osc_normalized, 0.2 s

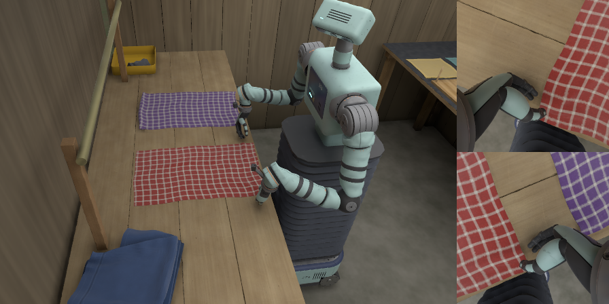R 310 -193 838, -17 77 -62, 33 -54 -77, 28, tips 13 19 104, 18 60 106, 3 60 105. L 309 173 836, -18 -77 -61, -34 -54 77, 28, tips 13 -19 104, 17 -59 105, 4 -60 105. Base. Camera 618 1116 1893, -13 -74 -66, -99 15 4

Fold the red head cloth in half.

[0.017, -0.099, 0.054, -0.002, -0.029, 0.006, 0.30, 0.000, 0.000, 0.000, 0.000, 0.000, 0.000, 0.000, 0.000, 0.000, 0.019, 0.098, 0.051, -0.005, -0.022, 0.000, 0.30, 0.000, 0.000, 0.000, 0.000, 0.000, 0.000, 0.000, 0.000, 0.000, 0.000, 0.000, 0.000]
